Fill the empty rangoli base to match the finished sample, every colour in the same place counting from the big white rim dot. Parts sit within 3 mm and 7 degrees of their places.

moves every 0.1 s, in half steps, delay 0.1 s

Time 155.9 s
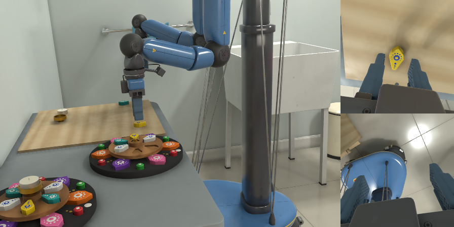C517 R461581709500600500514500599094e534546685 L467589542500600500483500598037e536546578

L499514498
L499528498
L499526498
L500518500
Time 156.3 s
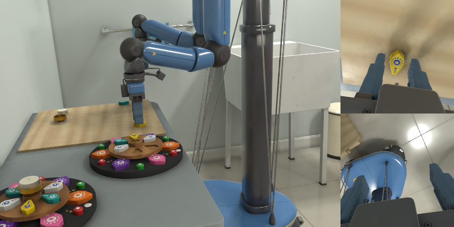C517 R461581709500600500514500599094e534546685 L466593541500600500483500598037e536546578

L500508500
hold
hold
L500500500500500500478
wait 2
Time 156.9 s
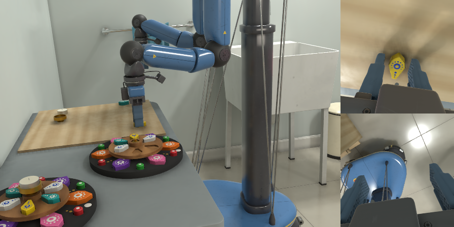C517 R461581709500600500514500599094e534546685 L466594541500600500483500598037e537546578

hold
hold
hold
L502488499
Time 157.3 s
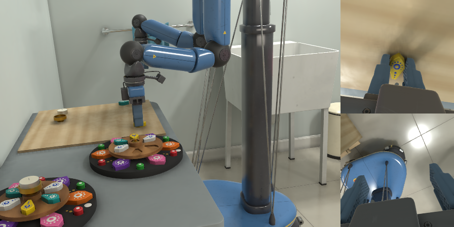C517 R461581709500600500514500599094e534546685 L466594541500600500483500598023e537546578

L502470499
L501456493500496500500
L501448479500486500500
L503454456502472499500
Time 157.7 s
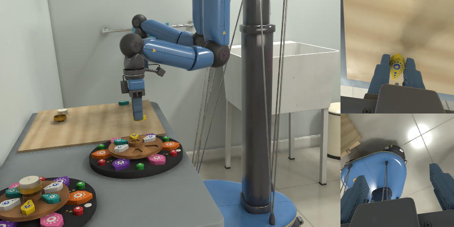C517 R461581709500600500514500599094e534546685 L467586539500600500478500598023e535546577

L505468431502456499500
L506482411500444500500
L507492395499434498500
L508498387499428498500
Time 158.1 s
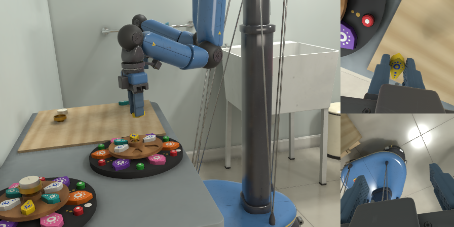C517 R461581709500600500514500599094e534546685 L468581521500600501441499581023e526545570

L509500385497426499500
L509500385497426499500
L509500385498426501500
L508500387498430501500
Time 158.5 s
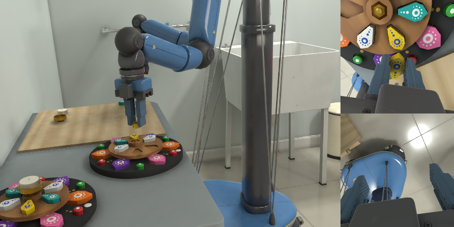C517 R461581709500600500514500599094e534546685 L470581495500600501407500537023e518541556

L507500395497434499500
L506498411497442499500
L504498429498454501500
L502500448498468501500
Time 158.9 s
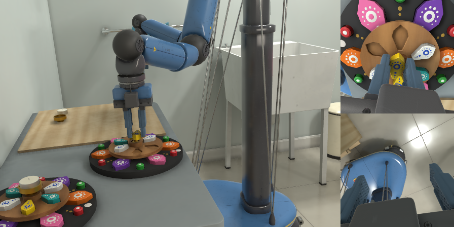C517 R461581709500600500514500599094e534546685 L471581476500600500400500494023e513535542

L502500468500480500500
L501498484500488500500
L500498496
L500500500
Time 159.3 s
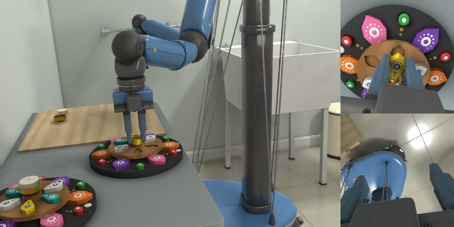C517 R461581709500600500514500599094e534546685 L472581471500600500401500483023e512533539

hold
hold
L499512498
L497526499
L497526499
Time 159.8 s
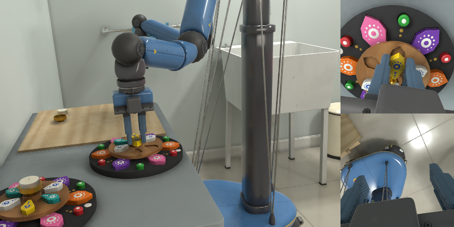C517 R461581709500600500514500599094e534546685 L471584471500600501401500484023e512533539

L500522500
L500518500
L501514502
L500508500
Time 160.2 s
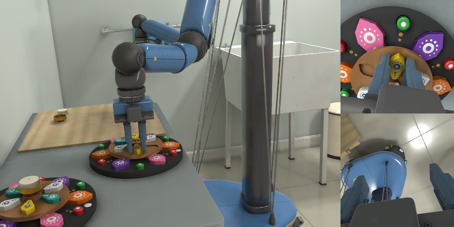C517 R461581709500600500514500599094e534546685 L471588471500600500401500484023e512534539

hold
hold
L500500500500500500514
hold
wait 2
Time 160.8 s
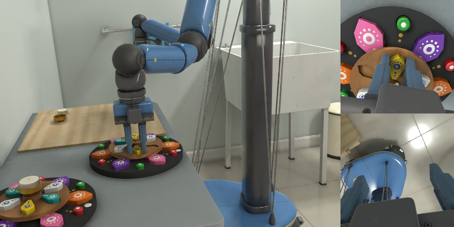C517 R461581709500600500514500599094e534546685 L471588471500600500401500484028e512534539

hold
hold
L500490500
L500474500
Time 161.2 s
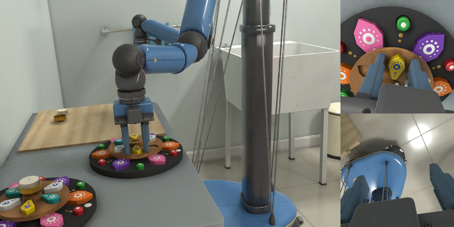C517 R461581709500600500514500599094e534546685 L471588471500600500401500484037e512534539

L500468509500504500500
L496478524500508500500
L491490546500514500500
L487496570500522500500
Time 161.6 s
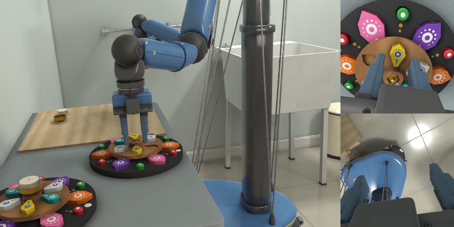C517 R461581709500600500514500599094e534546685 L470583476500600500401500490037e513536543

L482498593500530500500
L480500610500534500500
L479500619500538500500
L478500621500538500500
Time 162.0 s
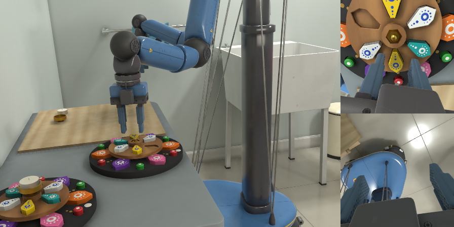C517 R461581709500600500514500599094e534546685 L466583499500600499401500515037e518542558

L478500621502538499500
L478502620502538499500
L478502620502538499500
L477500622503538501500
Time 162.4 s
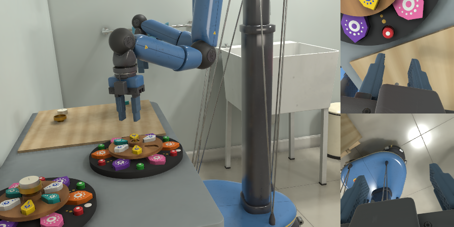C517 R461581709500600500514500599094e534546685 L461583525501600499410501543037e524545570

L477500622503540501500
L478500620502540499500
L476500620500538500500
L476500620501538502500
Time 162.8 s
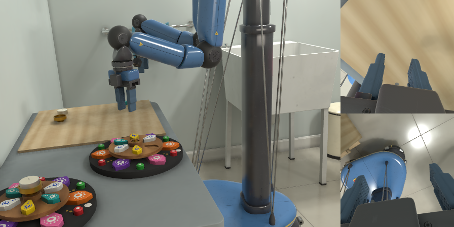C517 R461581709500600500514500599094e534546685 L456583552500600499426501567037e529545576

L477502622503538501500
L477500622502538499500
L476500620502538499500
L476500620503538501500
